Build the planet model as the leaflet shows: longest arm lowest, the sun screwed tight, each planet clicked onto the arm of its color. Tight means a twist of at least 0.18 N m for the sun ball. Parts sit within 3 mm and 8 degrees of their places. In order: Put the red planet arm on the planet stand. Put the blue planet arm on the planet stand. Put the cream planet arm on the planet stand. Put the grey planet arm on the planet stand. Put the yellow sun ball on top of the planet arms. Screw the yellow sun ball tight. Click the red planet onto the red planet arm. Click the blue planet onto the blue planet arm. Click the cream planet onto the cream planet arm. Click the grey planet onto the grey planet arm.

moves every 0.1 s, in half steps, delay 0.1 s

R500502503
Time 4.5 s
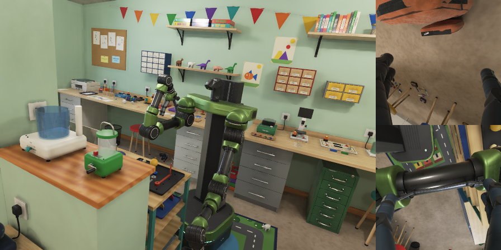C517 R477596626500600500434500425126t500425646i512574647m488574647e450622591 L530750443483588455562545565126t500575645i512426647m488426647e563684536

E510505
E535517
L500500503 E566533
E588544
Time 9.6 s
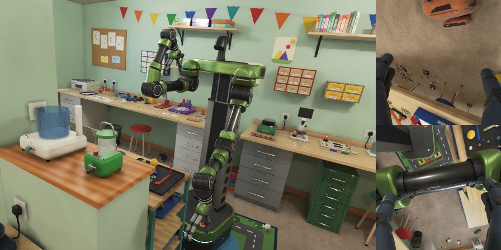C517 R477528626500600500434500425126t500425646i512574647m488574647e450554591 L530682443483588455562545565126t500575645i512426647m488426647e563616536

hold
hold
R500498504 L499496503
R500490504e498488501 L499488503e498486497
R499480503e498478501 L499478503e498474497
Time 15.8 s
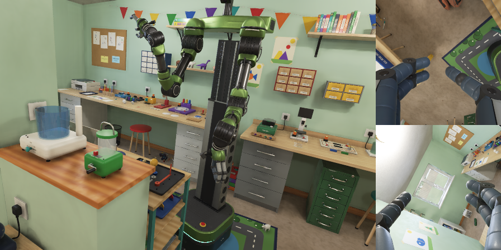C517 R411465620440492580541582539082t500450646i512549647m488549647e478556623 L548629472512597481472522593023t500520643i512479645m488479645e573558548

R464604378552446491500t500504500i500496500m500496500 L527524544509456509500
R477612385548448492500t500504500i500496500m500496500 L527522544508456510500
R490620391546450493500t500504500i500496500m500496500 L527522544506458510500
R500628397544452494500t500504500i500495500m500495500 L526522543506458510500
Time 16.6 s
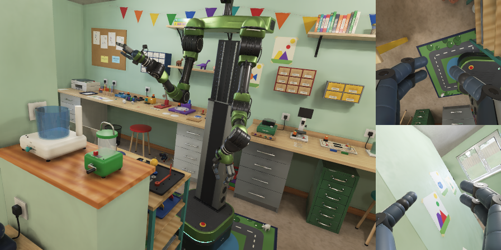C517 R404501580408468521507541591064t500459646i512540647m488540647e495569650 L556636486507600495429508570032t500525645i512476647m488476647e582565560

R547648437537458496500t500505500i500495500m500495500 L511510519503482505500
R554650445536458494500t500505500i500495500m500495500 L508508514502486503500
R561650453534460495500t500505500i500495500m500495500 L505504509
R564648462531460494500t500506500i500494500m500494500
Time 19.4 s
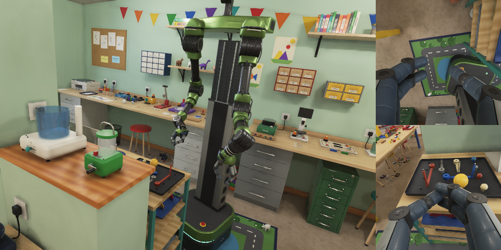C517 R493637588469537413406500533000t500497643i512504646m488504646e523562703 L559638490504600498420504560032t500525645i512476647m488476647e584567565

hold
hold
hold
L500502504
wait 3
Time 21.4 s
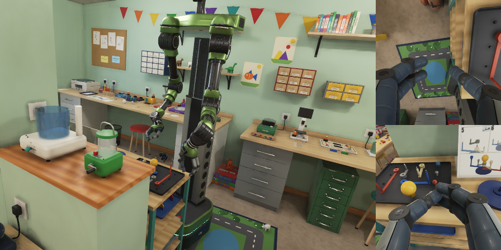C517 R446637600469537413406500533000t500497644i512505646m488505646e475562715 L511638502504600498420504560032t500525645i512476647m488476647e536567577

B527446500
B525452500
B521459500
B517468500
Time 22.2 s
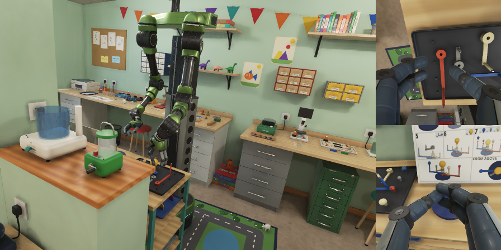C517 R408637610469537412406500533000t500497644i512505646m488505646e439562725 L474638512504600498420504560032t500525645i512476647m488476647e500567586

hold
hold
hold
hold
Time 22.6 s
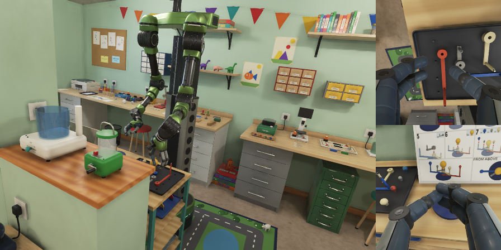C517 R410637610469537413406500533000t500497644i512505646m488505646e439562724 L476638512503600497420504560032t500525645i512476647m488476647e500567587

hold
hold
hold
hold
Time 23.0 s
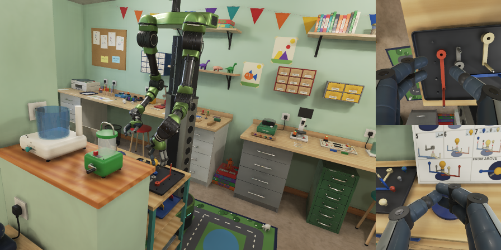C517 R409637610469537413406500533000t500497644i512505646m488505646e439562724 L475638512504600497420505560032t500525645i512476647m488476647e500567587

hold
hold
R500510504 L499514507500504500500
R501518506 L503532514500506500500
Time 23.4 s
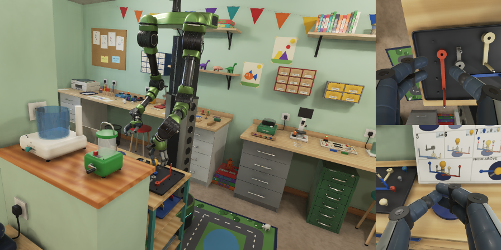C517 R409637610469537413406500533000t500497644i512505646m488505646e439562724 L475638512504600497420505560032t500525645i512476647m488476647e500567587

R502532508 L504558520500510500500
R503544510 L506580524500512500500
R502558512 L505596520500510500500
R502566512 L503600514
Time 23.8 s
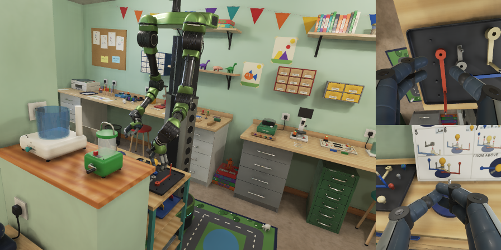C517 R409641611469537412406500533000t500497644i512505646m488505646e438563723 L475646514504600497423504564032t500525645i512476647m488476647e500567586

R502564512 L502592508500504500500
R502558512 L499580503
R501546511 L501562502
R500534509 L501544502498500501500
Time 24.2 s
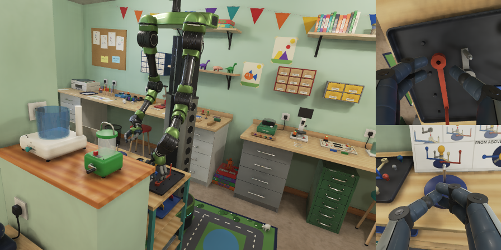C517 R410651612469537412406500533000t500497644i512505646m488505646e436566717 L476662516504600498425504566032t500526645i512476647m488476647e499565580

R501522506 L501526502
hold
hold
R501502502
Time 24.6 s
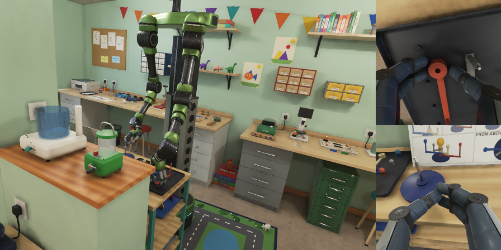C517 R410656613469537412406500533000t500497644i512505646m488505646e435567714 L476667516503600497425504566032t500525645i512476647m488476647e498563576

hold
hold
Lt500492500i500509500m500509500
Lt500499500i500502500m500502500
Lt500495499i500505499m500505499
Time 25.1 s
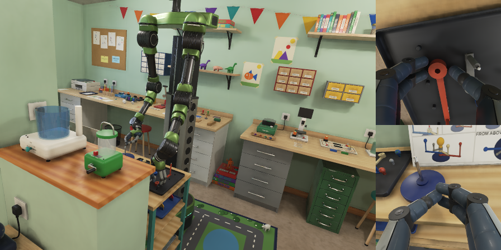C517 R410656613469537413406500533000t500497644i512505646m488505646e435567714 L476667516503600497425504566027t500523645i512479647m488479647e498563576

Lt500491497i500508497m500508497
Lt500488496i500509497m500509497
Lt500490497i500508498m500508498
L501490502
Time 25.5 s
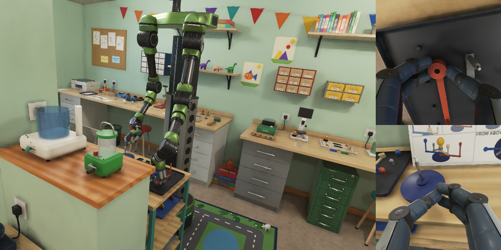C517 R410656613469537413406500533000t500497644i512505646m488505646e435567714 L476668516503600497425504566019t500519644i512483646m488482646e498563576

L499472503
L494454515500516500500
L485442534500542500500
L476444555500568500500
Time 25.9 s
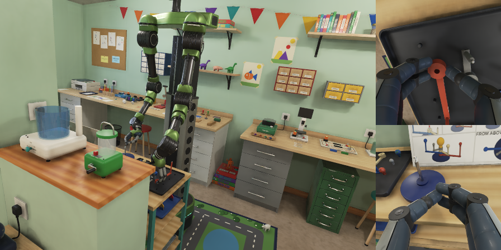C517 R410656613469537413406500533000t500497644i512505646m488505646e435567714 L475663517503600497428504569019t500518644i512483646m488482646e499564580

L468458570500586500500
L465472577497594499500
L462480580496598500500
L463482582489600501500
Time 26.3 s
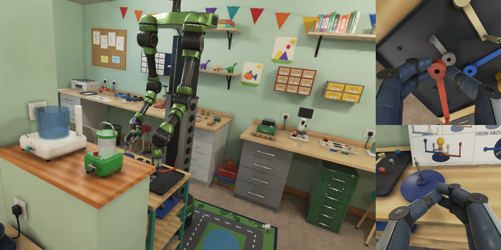C517 R410656613469537413406500533000t500497644i512505646m488505646e435567714 L470655527501600494469506595019t500518644i512483646m488482646e498568590

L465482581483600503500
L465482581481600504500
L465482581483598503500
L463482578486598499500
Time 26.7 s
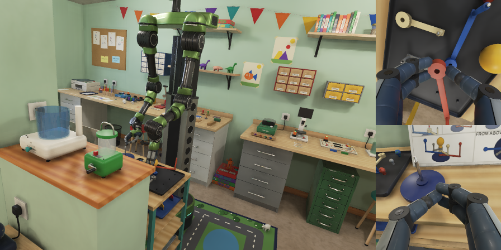C517 R410656613469537413406500533000t500497644i512505646m488505646e435567714 L464652541494599486526515595019t500518644i512483646m488482646e499571604

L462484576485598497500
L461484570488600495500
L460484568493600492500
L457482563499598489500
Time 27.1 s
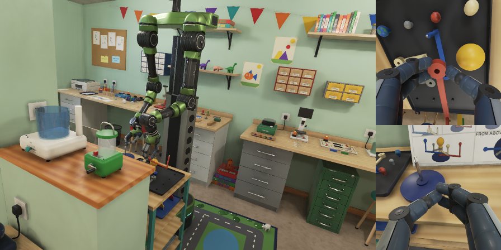C517 R410656613469537413406500533000t500497644i512505646m488505646e435567714 L457649553487598484574520564019t500518644i512483646m488482646e504572615

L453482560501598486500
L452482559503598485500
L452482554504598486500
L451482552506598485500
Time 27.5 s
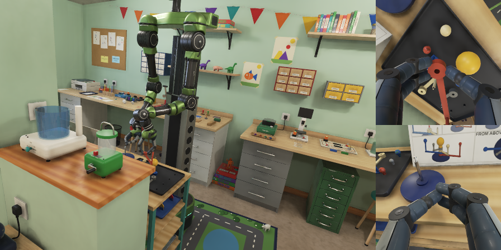C517 R410656613469537413406500533000t500497644i512505646m488505646e435567714 L449646563488599492598513513019t500518644i512483646m488482646e506572616

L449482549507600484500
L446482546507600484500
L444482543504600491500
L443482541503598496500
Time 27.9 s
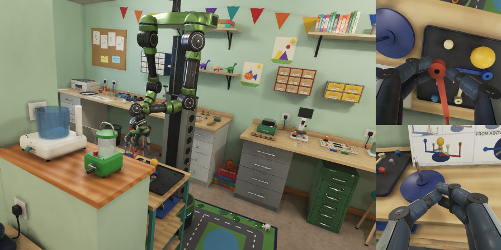C517 R410656613469537413406500533000t500497644i512505646m488505646e435567714 L440642571495600501590505457019t500518644i512483646m488482646e504572615

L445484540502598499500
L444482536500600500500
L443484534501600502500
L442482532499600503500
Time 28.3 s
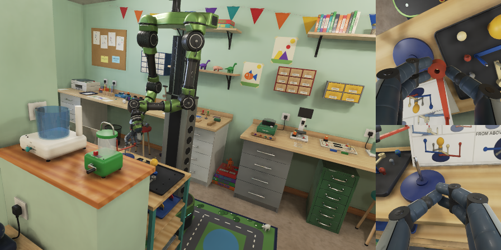C517 R410656613469537413406500533000t500497644i512505646m488505646e435567714 L431639578498600504552504415019t500518644i512483646m488482646e504572615

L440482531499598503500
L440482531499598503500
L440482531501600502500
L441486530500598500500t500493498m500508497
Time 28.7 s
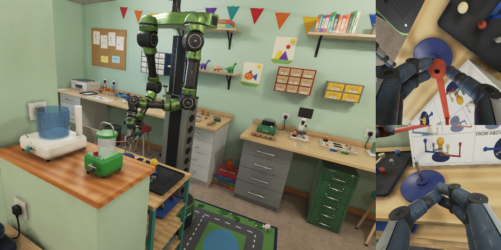C517 R410656613469537413406500533000t500497644i512505646m488505646e435567714 L420636583500600505497505400019t500518644i512483646m488482646e505572615

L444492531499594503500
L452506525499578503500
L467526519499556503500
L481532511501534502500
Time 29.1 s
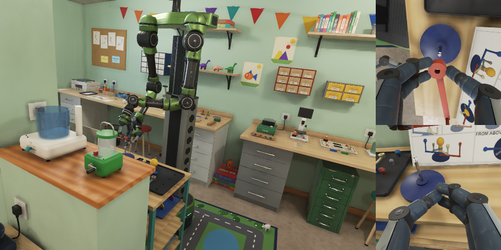C517 R410656613469537412406500533000t500497644i512505646m488505646e435567714 L411635588503600504447504415019t500519644i512483646m488483646e504572615

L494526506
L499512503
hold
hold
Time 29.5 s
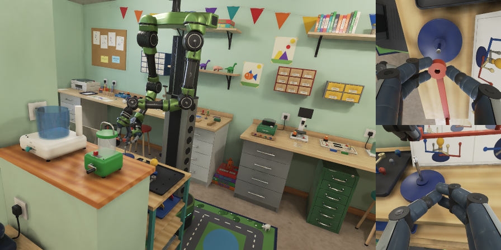C517 R410656613469537413406500533000t500497644i512505646m488505646e435567714 L409639589503600504439505421019t500519644i512483646m488483646e503572615

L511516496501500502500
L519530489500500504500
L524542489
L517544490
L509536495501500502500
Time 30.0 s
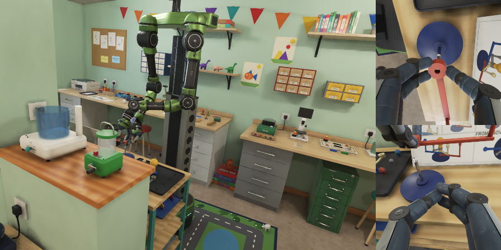C517 R410656613469537412406500533000t500497644i512505646m488505646e435567714 L411641588502600504439504421019t500519644i512483646m488483646e505572615

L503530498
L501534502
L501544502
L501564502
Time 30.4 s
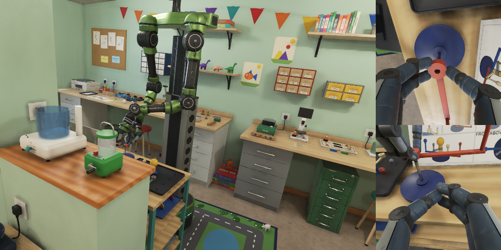C517 R410656613469537413406500533000t500497644i512505646m488505646e435567714 L413648587501600505439504421019t500519644i512483646m488483646e505572615

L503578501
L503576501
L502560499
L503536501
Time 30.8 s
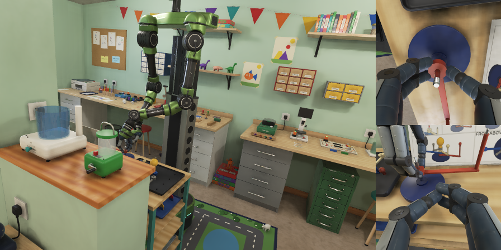C517 R410656613469537413406500533000t500497644i512505646m488505646e435567714 L412659587501600505439504421019t500519645i512483646m488483646e501572615

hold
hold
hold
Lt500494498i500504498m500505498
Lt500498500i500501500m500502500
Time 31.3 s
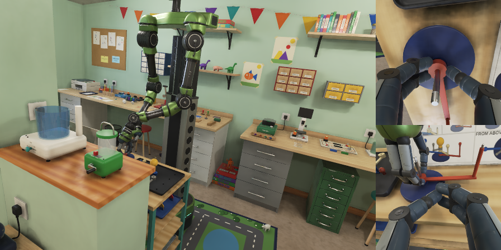C517 R410656613469537413406500533000t500497644i512505646m488505646e435567714 L413664587501600504439504421019t500519645i512483646m488483646e500571614

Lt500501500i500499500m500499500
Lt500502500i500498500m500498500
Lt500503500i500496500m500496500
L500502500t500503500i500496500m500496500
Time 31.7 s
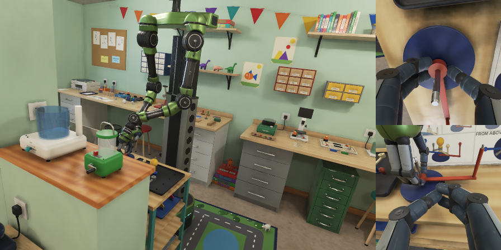C517 R410656613469537412406500533000t500497644i512505646m488505646e435567714 L413664587501600504439504421022t500521645i512482646m488482646e500571614

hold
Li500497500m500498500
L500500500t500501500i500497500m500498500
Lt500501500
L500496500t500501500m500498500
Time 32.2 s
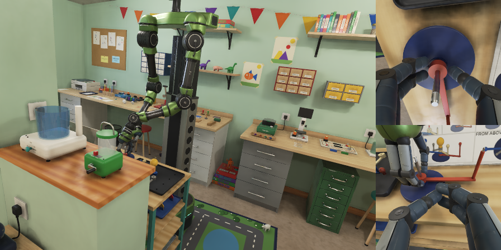C517 R410656613469537412406500533000t500497644i512505646m488505646e435567714 L413664587501600504439504421029t500524645i512477646m488477646e500571614

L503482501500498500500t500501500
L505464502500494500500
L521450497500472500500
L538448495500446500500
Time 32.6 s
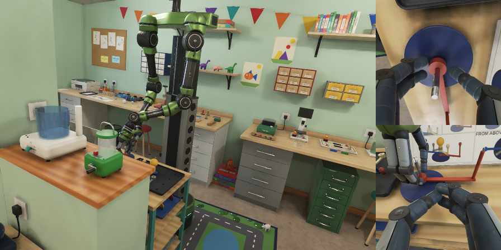C517 R410656613469537412406500533000t500497644i512505646m488505646e435567714 L413661587501600504440504420032t500525645i512476646m488476646e501572614

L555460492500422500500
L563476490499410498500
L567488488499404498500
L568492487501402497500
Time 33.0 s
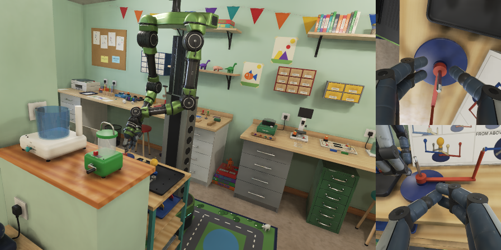C517 R410656613469537412406500533000t500497644i512505646m488505646e435567714 L420653586498600505473504404032t500525645i512476646m488476646e507572616

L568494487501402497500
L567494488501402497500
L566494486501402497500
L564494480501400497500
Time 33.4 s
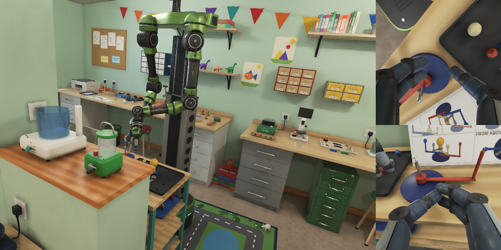C517 R410656613469537412406500533000t500497644i512505646m488505646e435567714 L431652583496600504529505404032t500525645i512476646m488476646e509571616

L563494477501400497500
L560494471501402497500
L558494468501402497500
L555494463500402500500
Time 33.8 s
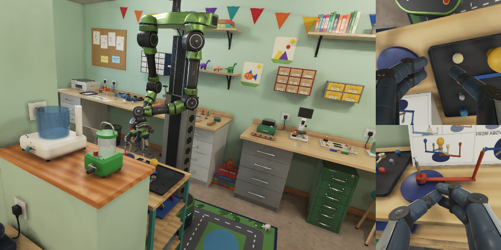C517 R410656613469537412406500533000t500497644i512505646m488505646e435567714 L442650580495600502577505436032t500525645i512476646m488476646e510571617

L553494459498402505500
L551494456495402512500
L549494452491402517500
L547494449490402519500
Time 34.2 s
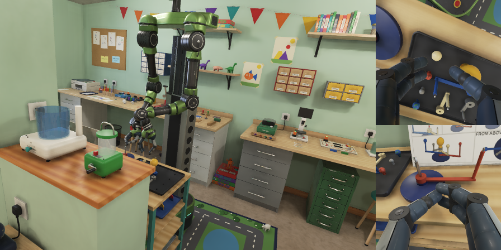C517 R410656613469537412406500533000t500497644i512505646m488505646e435567714 L451649573492600498599508488032t500525645i512476646m488476646e510571618

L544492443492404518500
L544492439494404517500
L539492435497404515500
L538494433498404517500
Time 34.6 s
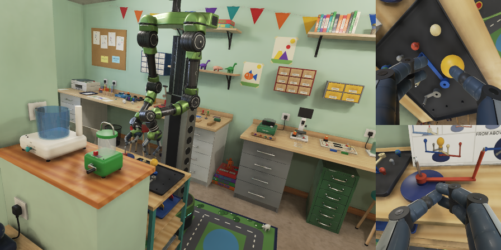C517 R410656613469537412406500533000t500497644i512505646m488505646e435567714 L458647563486598486589519542032t500525645i512476646m488476646e511571622

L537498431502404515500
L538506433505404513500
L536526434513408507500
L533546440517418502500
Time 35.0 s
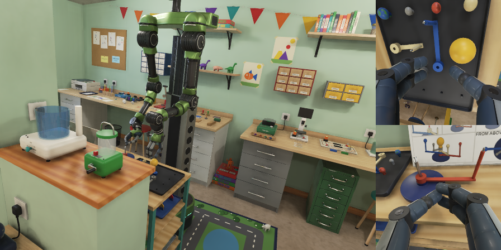C517 R410656613469537412406500533000t500497644i512505646m488505646e435567714 L464647553486597479556525579032t500525645i512476646m488476646e508571620

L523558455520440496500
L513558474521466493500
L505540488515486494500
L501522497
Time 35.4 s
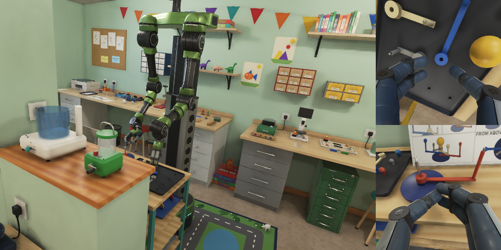C517 R410656613469537413406500533000t500497644i512505646m488505646e435567714 L469654544494599485516516597032t500525645i512476646m488476646e502571609

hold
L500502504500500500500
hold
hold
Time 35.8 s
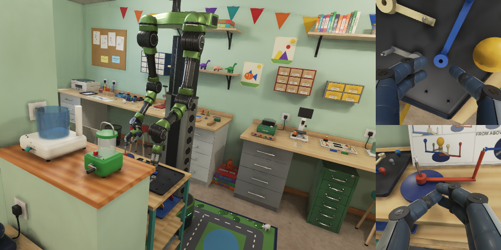C517 R410656613469537413406500533000t500497644i512505646m488505646e435567714 L469658543496599489513511599032t500525645i512476646m488476646e501571606

L501514502505500497500
L501526502509500495500
L501540502510500494500
L501546502509500495500
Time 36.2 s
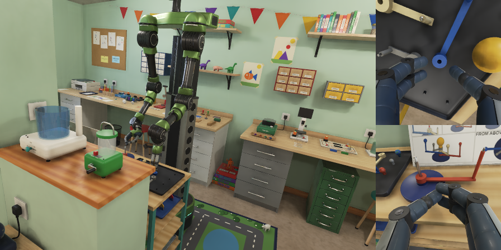C517 R410656613469537413406500533000t500497644i512505646m488505646e435567714 L469659544498600492513508599032t500525645i512476646m488476646e500571604

L501544502
L501536502
L501524502
hold
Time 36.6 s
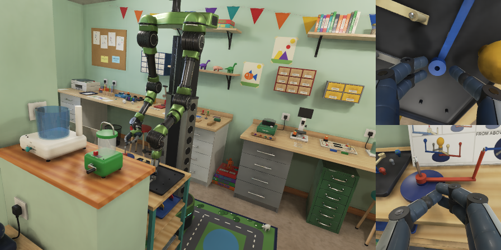C517 R410656613469537413406500533000t500497644i512505646m488505646e435567714 L469666544500600496513504599032t500525645i512476646m488476646e497570599

hold
hold
Lt500501501
hold
L500504500
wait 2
Lt500501500
